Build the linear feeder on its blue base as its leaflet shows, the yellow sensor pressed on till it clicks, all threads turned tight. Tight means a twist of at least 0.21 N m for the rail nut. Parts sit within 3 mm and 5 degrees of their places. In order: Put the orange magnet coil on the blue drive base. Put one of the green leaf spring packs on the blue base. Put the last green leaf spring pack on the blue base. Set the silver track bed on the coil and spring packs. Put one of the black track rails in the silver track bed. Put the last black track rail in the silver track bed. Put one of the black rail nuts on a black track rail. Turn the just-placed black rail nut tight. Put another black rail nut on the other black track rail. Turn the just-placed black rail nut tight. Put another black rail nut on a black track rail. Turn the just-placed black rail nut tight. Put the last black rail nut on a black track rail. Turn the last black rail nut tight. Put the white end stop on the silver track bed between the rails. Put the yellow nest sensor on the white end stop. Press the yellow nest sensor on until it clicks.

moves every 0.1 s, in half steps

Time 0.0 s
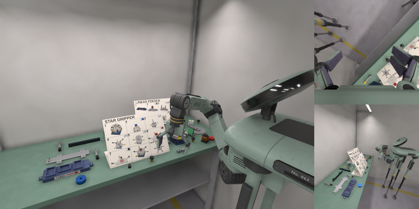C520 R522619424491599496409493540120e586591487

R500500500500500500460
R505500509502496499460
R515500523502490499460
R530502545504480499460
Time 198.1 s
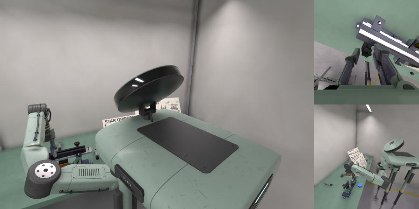C520 R363639434500600500561500579037e408609362

R500500500498428501500e510480499
R500500500498394501500e516468497
R502500499500380500500e518464499
R500500500500382500500e512482497
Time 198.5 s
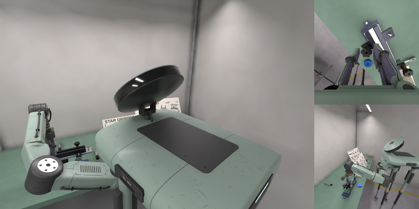C520 R363639434500600499498501600037e410604362

R499500498500382500500
R500498500500380500500e499502498
R500500500500380500500
R501502502500384500500e496506501
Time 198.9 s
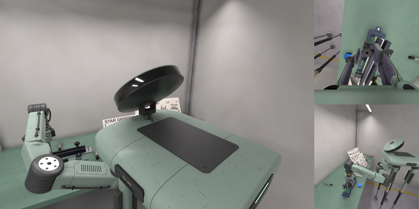C520 R363639434501600500423501564037e411603362

R500500500498380501500e498502501
R500500500498382501500e500500500
R500498500498380501500e502498499
R500500500500382500500e500502500
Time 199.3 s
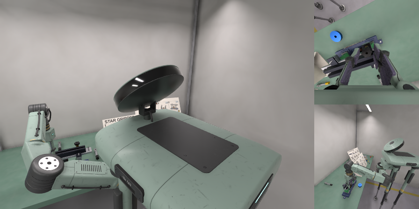C520 R363639434501600499400500492037e411603362

R500500500501380502500e499502498
R500500500501380502500e501500498
R500500500500380500500e500500500
R500500500500380500500e499500502
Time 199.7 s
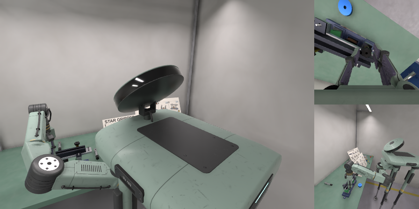C520 R363639434500600500451500413037e411603362

R500500500500382500500e498502501
R500500500500380500500e500500500
R500500500500382500500e500500500
R500500500500380500500e500500500
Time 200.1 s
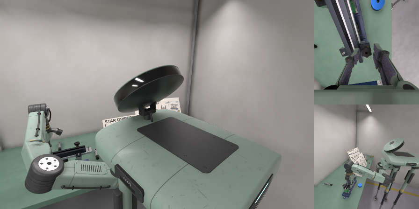C520 R363639434500600500536500407037e411603362

R500500500500382500500e498502501
R500500500500380500500e498502501
R500500500498382501500e501498502
R500500500498408501463
